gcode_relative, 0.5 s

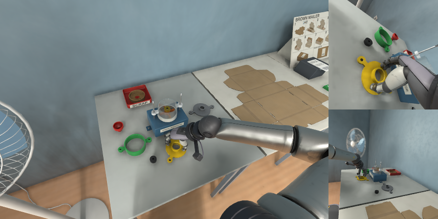R 395 -195 19, 0 0 -100, 76 65 0, 52, tips 13 7 105, 20 72 106, 5 72 105, -8 34 56. Base. Head -22 48. Camera 123 -32 580, 62 -26 -74, -38 -92 0

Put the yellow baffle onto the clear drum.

G91 G1 X0.0 Y0.0 Z0.0 A0.0 B0.0 C0.0 S42.9
M100 (thumb) -0.3 3.7 0.1
M100 (index) 0.0 -3.3 0.0
M100 (middle) 0.0 -4.3 0.0
